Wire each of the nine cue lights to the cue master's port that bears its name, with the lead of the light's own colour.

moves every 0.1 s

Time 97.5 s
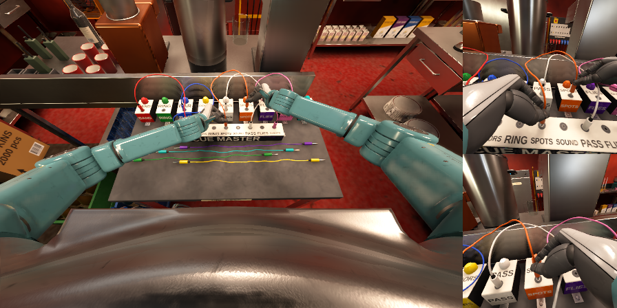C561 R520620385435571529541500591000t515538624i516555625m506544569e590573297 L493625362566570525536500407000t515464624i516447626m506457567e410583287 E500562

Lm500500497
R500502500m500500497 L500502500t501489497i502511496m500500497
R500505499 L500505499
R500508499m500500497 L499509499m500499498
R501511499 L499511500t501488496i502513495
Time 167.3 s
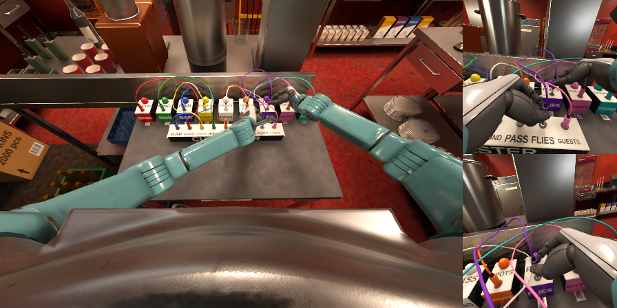C561 R546623385432566531541499591002t515535624i516560626m507545566e603576286 L534627362566569529536505407002t515466624i516441626m507455565e450593285 E500562

R500504500 L499505500e497497503
Le498499502
R500501500 Lt501494498i501507498
Lt501492498i501508498
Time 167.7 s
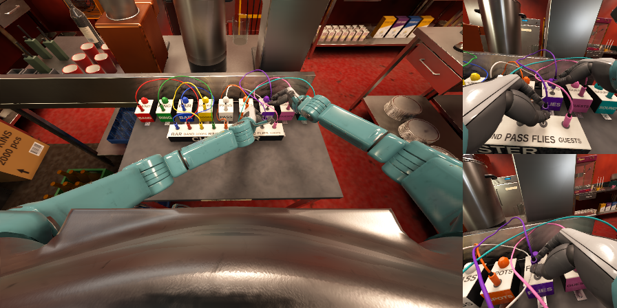C561 R545623385432566531541499591002t515535624i516560626m507545566e602577285 L534628362566569529536505407002t515466624i516441626m507455565e449592286 E500562

Lt501491498i501509497m500500499
L500501500t501489497i501511496m500500498
R500503500 L500504500t501493498i501508498
R500506500 L500506500i501507498e499498502
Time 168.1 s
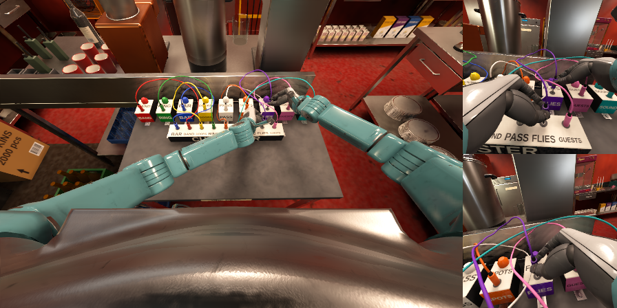C561 R545624385432566532541499591002t515535624i516560626m507545566e602577285 L534629362566569529536505407002t515466624i516442626m507455564e449592286 E500562

Lm500500501e499498503
Rt501505498i501494498 Lt501492498i502508498m500500501
R499502500500500500500t501507498i501493497 L500502499t501490497i502510497m499500500
Rt501508498i501492497m500500499 Lt501489497i502511496m500500499
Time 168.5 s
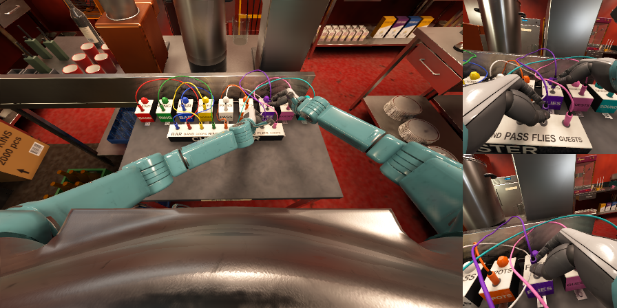C561 R545625385432566532541499591002t516535624i516559625m507545566e602577285 L534629362566569529536505407001t515465624i516442626m506455565e449592287 E500562

Rt500506498i501494498 Lt501489497
R500501500t500502500i500498500 Lt500493498i500507497m500500501
Rt500499500i500501501m500500501 Lt500500499i499499499m500502504
Rt500498500i500501500m500500501 Lt500504500i499494500m500501508
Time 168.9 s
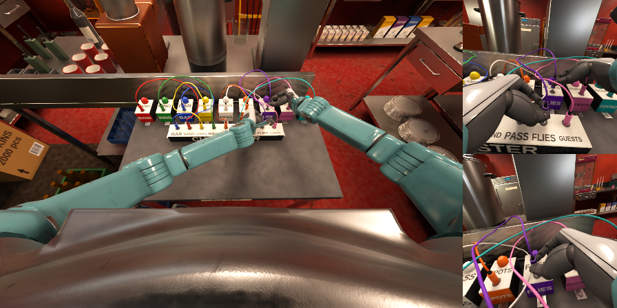C561 R545625385432566532541499591003t516534625i516560626m507545565e602577285 L534629362566569529536505407002t515466624i516441625m506456567e449592287 E500562

Rt500498500i500502500 Lt500505500i499494500m500501505
Rt500497500i500503500 Lt500505500i499495500m500500504
Rt500497500i500503500 Lt500502500i500498500m500500504
Rt500497500m500500501 Lm500499505
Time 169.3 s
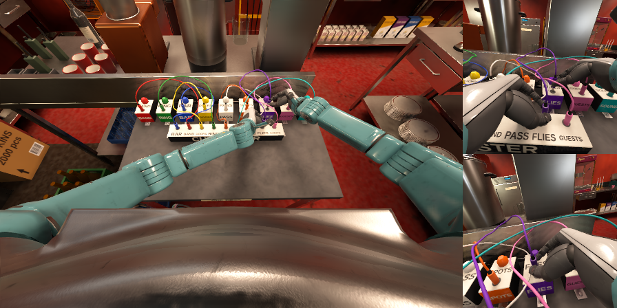C561 R545625385432566532541499591008t516531625i516563625m507545566e602577285 L534629362566569529536505407009t515471624i515436625m506457573e449592287 E500562

Ri499501500m500498504 Lm500499505
Ri499501500m500499505
R500498501m499501504 L500499501
R498490502498500497500m499501503 L501492502497500500500
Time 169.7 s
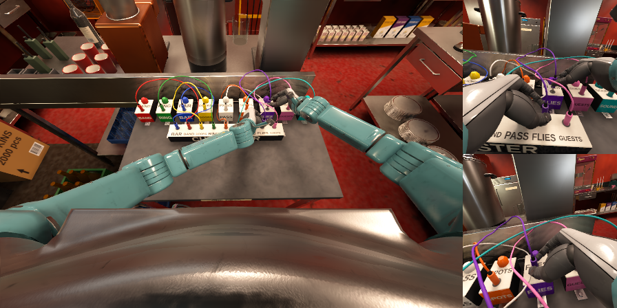C561 R545625385432566532541499591009t515530624i515564625m507544570e602577285 L534629362566569529536505407009t515471624i515436625m506456577e449592287 E500562

R497484502496500494500e504484510 L502486502495500500500
R497488501497500495500m500499503 L502489501496500500500m500500499
R499495500m500500502 Lm500500498
Rm500500502 L500499500
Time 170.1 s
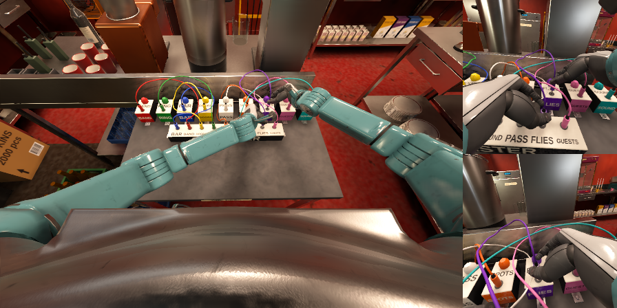C561 R544620386436571529541500591009t515530624i515564625m506544573e603573288 L535625362566571525536500407010t515471624i515436625m506456576e449590289 E500562

Lm500501498
Rt500503500i500497500 Lt500497500i500502500
Rt499505500i500495500 Lt500495500i500504500
Ri500495500 Li500504500
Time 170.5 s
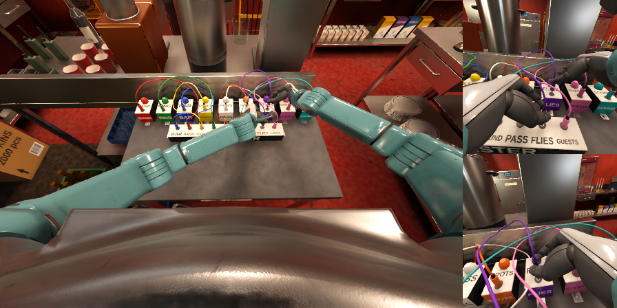C561 R545620386436571529541500591004t515533625i515561626m506544574e603573288 L534625363566571525536500407005t515468624i516438625m506457574e449590289 E500562

Rt500505500i501494500 L500499500t500495500i500505500
Rt500505500i501494500 Lt500496500i501505500
Rt500505500i500494500 Lt500496500i501505500
Rt500503500i500495500 Lt500496500i501505500
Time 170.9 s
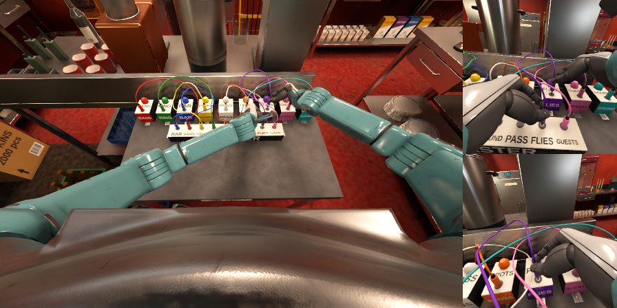C561 R545620386436571529541500591000t515537625i516556626m506544574e603573288 L534625363566571525536500407000t515463625i516443626m506457574e449590289 E500562

Rt501504498i501495498m500500499 Lt500499500
Rt501509497i502491496m500500497 Lt500496498i500504498
Rt501516495i503484494 Lt501492497i501507497m500500497
R500500500i502485495m500500497 Lt501488496i502511496
